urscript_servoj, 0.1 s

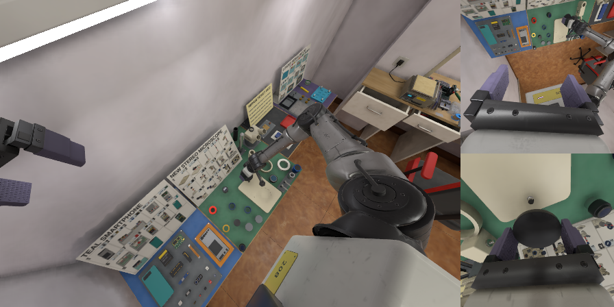R joints 49 54 -115 90 44 -26 74, 341 -347 88, 13 15 -98, 10 98 17, 78. L joints 106 31 -76 97 121 -100 58, 460 83 753, -16 -23 -96, -26 -93 26, 94. Torso joints 604. Base. Camera 203 -47 972, 31 -34 -89, -74 -68 0
servoj([0.8527, 0.9431, -2.0069, 1.5701, 0.7716, -0.4456, 1.2896]) # right
rq_move(42) # right
servoj([1.8489, 0.5364, -1.3236, 1.6962, 2.1069, -1.7460, 1.0149]) # left
rq_move(0) # left
set_torso([0.604])
set_base([0.000, 0.000, 0.0000])

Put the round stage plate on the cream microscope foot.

servoj([0.5746, 1.1034, -1.7493, 1.7122, 0.4754, -0.3398, 1.5741]) # right
rq_move(76) # right
servoj([1.8494, 0.5361, -1.3240, 1.6953, 2.1068, -1.7473, 1.0143]) # left
set_base([0.000, 0.000, 0.0001])
